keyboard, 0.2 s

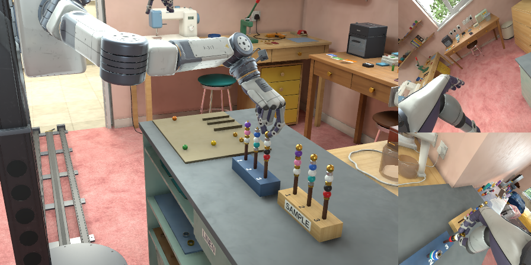R 179 413 1051, 1 100 1, 74 0 -67, 6, tips 15 35 124, 23 53 125, 6 58 125, -10 41 57, -21 41 52. L -164 206 1893, 0 100 0, -79 0 -61, 96, tips 15 12 123, 21 -106 124, 4 -106 125, -13 -107 122, -28 -104 102. Base. Camera 591, 0 37 93, 100 0 0

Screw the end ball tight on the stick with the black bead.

R> e22 x6 middle 0 -1 -1
